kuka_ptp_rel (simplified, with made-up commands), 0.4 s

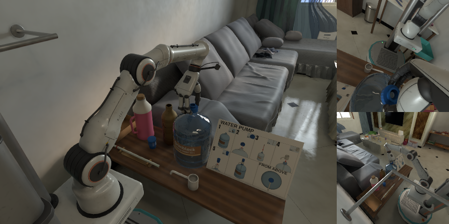R joints 10 43 58 -47 131 139, 647 -128 844, 19 -8 -98, -94 28 -21, 51, tips 21 29 177, 34 100 178, 9 102 178, -15 61 79, -31 59 72. Torso joints 342. Camera -211 -470 1415, 73 42 -54, 47 -88 -5

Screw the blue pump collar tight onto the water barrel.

PTP_REL {A1 2.29, A2 0.17, A3 -0.12, A4 9.79, A5 -3.49, A6 20.59}
GRIP(36.2)
